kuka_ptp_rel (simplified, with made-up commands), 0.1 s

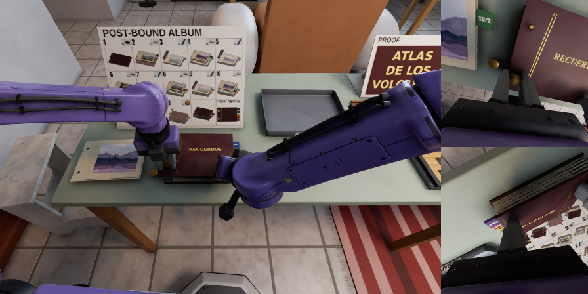R joints 141 10 47 133 45 46 -47, 422 9 63, 59 27 -76, -2 95 32, 0. L joints 130 46 50 121 -48 -82 -85, 421 171 59, 0 0 -100, 16 -99 0, 23. Torso joints 657. Base. Head 4 53. Camera 123 5 545, 60 4 -80, 7 -100 0

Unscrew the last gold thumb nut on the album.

L: PTP_REL {A1 1.79, A2 -1.62, A3 -2.24, A4 -0.03, A5 0.77, A6 2.28, A7 10.73}
L: GRIP(12.7)
